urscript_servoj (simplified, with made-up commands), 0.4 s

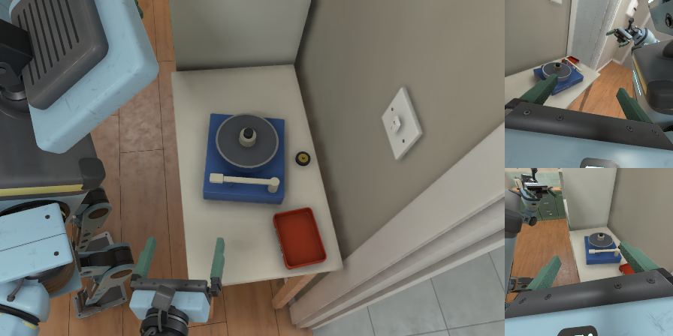R joints 113 127 -65 137 -10 52 -82, 313 -328 285, 49 83 -27, 87 -44 24, 110. L joints 55 49 23 142 -59 74 -7, 335 198 287, 22 -95 -23, -97 -23 4, 110. Torso joints 328. Base. Camera 282 -529 984, 25 38 -89, 91 -40 9
right: servoj([1.9639, 2.2223, -1.1279, 2.3843, -0.1666, 0.9142, -1.4250])
right: rq_move(0)
left: servoj([0.9568, 0.8625, 0.3936, 2.4771, -1.0246, 1.2867, -0.1247])
left: rq_move(0)
set_torso([0.328])
set_base([0.000, 0.000, 0.0000])

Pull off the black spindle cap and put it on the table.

right: servoj([1.9571, 2.2112, -1.1292, 2.3776, -0.1710, 0.9093, -1.4248])
left: servoj([0.9621, 0.8640, 0.3779, 2.4702, -1.0325, 1.2837, -0.1285])
set_base([-0.075, 0.008, 0.1028])
